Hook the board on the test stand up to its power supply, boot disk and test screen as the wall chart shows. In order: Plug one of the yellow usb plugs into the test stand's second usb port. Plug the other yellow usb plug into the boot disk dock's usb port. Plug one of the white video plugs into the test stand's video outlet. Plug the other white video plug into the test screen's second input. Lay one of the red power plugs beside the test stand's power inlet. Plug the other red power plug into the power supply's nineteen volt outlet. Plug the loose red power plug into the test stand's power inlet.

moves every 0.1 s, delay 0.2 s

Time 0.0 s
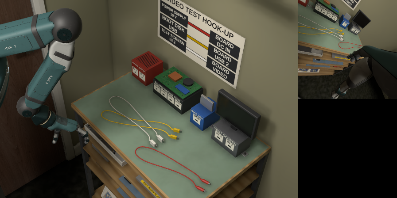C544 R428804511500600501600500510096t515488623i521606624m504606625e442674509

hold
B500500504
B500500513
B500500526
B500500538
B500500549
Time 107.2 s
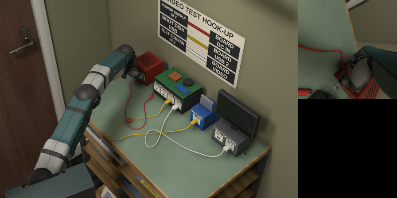C544 R491836635564577504442545568005t521532607i518559609m507545563e445770533

R500498499t497498499m500499508
R495488496500501500500t498502499m500500506
R489476491502503502500
R481468483505512506500m499501502
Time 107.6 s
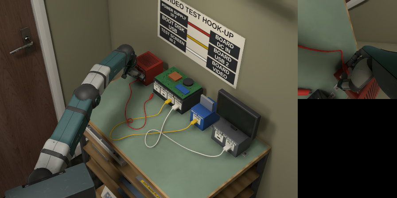C544 R489833633564577504443544569013t518527606i517566608m507543572e444767532

R478466476508520510500
R492468468509521509500m500500501
R511472462507519507500
R530479459504514503500
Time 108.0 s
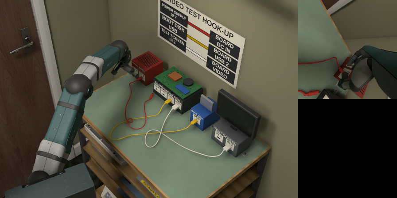C544 R484819621554584497460529587012t518528606i517567608m506543574e440745521

R542485458501509499500
R546487456500507498500
R545487453499506497500
R543488449499506497500
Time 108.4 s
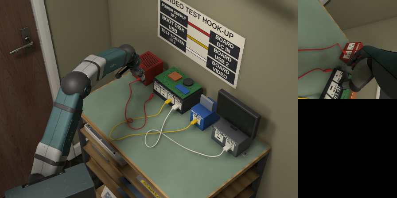C544 R499812605554584493472526592012t518528606i517567608m506543574e443733508

R541489447499506497500
R538490445499506497500
R536490443499506497500
R533490441499507497500
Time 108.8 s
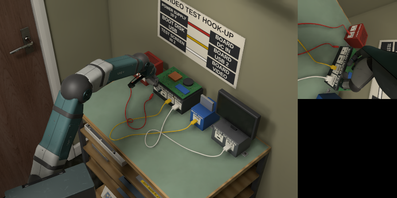C544 R517808582557581487482528594012t518528606i517567608m506543574e445726496

R529491439498507497500
R525492437498507497500
R522493436498507497500
R518494435498507496500
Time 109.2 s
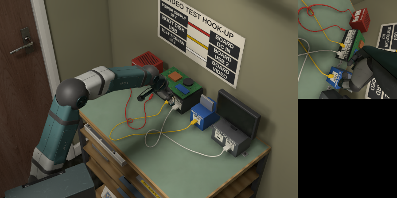C544 R529804556559578480494530595012t518528606i517567608m506543574e444720483

R515495433498507496500
R511495432497507497500
R506496433497507497500
R502498434497508497500
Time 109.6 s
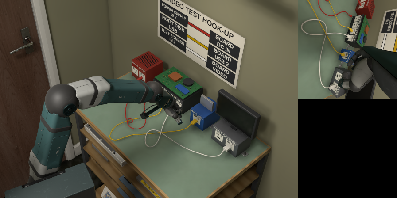C544 R535801524561574471507532594012t518528606i517567608m506543574e438715471

R499499437497508497500
R498500450497506498500
R498500465498504499500
R500500481
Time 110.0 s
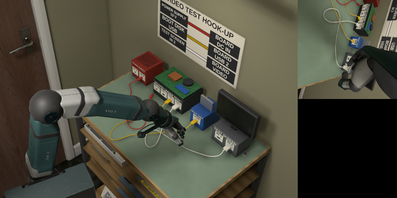C544 R535800503560571463516534593012t518528606i517567608m506543574e429712463

R501500492499501500500
hold
hold
hold
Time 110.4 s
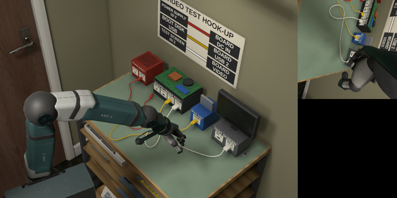C544 R534800498560570461518535592012t518528606i517567608m506543574e428712462

hold
B500500504
B500500517
B500500535
B500500550
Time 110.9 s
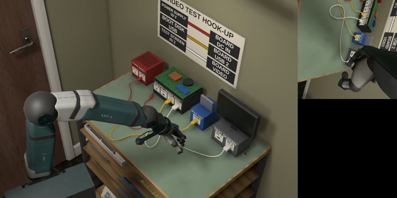C544 R534800499560570462517535592012t518528606i517567608m506543574e427712462

R499500501 B500500560
B500500563
B500500561
B500500552
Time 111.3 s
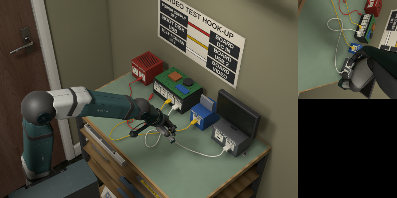C544 R524800516565570472502535594012t518528606i517567608m506543574e424712462

B500500539
B500500521
R501500500 B502500506
B509500497
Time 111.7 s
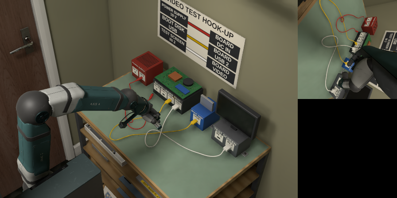C544 R512800530569570482489535593012t518528606i517567608m506543574e422712462

B518500495
B528500495
B536500494
B544500493
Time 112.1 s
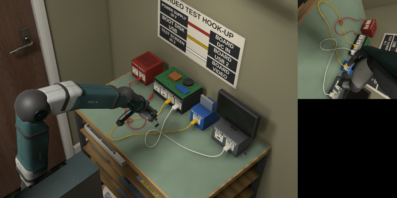C544 R509800533569570481490535593012t518528606i517567608m506543574e417712468

B551500492
B557499491
B561499489
B565499491
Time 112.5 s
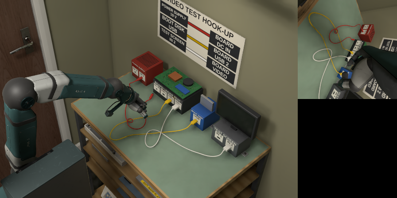C544 R497800546568570480492535593012t518528606i517567608m506543574e402712484

B567499491
B568499490
B568499490
B565499490
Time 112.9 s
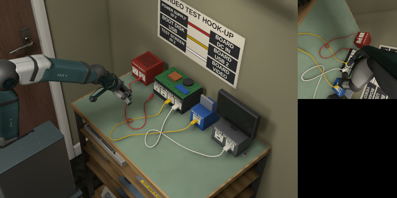C544 R480800565568570477495535593012t518528606i517567608m506543574e384712506

B562500491
B557500492
B551500491
B545500492
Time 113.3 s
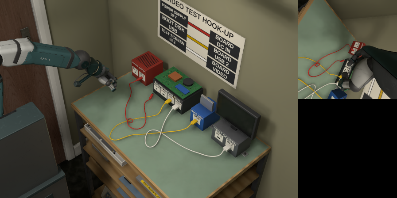C544 R463800586567570475498535594012t518528606i517567608m506543574e366712527

B537500494
B528500495
B519500497
B509500498
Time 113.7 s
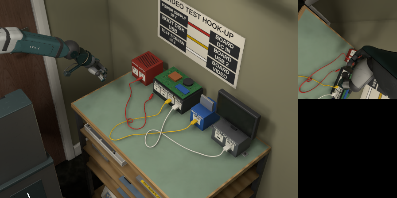C544 R454800597566570474500535594012t518528606i517567608m506543574e356712540

hold
hold
hold
hold
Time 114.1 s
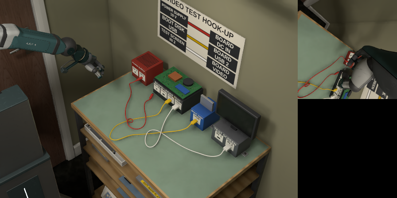C544 R453800598566570474500535594012t518528606i517567608m506543574e355712542

hold
R501501500501502501500t499501500i500499500
R507504500507510503500t500502499i501497499
R514507500513520506500t500501500i500499500
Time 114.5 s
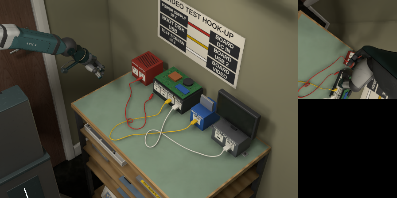C544 R453800598566570474500535594012t518528606i517567608m506543574e355712542

R519510501517526508500t500504499i500496499m500500499
R521511501520529509500t500500501i499500500m500500501
R522512501522530509500i500501500m500500501
R523512501522530509500
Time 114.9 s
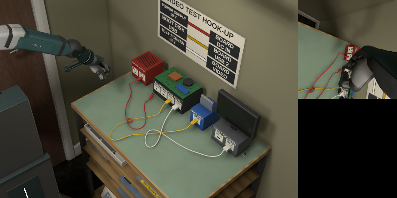C544 R460805599546584472533513593008t517531606i518564607m506543574e362713546

R524511501523530509500t500499500
R524511500523530508500
R525511500523529508500
R526510499524529508500
